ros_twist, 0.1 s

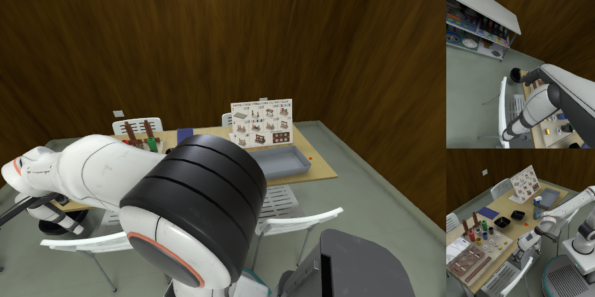R 548 5 230, 0 0 -100, 100 0 0, 136, tips 21 -16 175, 34 149 177, 9 149 178, -14 57 94, -30 55 85. Base. Head -68 39. Camera -28 77 754, 28 -72 -64, -93 -37 0

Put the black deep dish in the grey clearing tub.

twist: {linear: {x: -0.004, y: -0.064, z: -0.012}, angular: {x: 0.04, y: 0.03, z: -0.22}}
gripper: {position: 0.136}
thumb: {thumb_x: 0.001, thumb_y: 0.018, thumb_z: 0.005}
index: {index_x: -0.001, index_y: -0.038, index_z: 0.005}
middle: {middle_x: 0.000, middle_y: -0.020, middle_z: 0.000}
ring: {ring_x: 0.000, ring_y: 0.000, ring_z: 0.000}
little: {little_x: 0.000, little_y: 0.000, little_z: 0.000}
cmd_vel: {linear: {x: 0.000, y: 0.000}, angular: {z: 0.00}}
head: {pan: 0.00, tilt: 0.00}
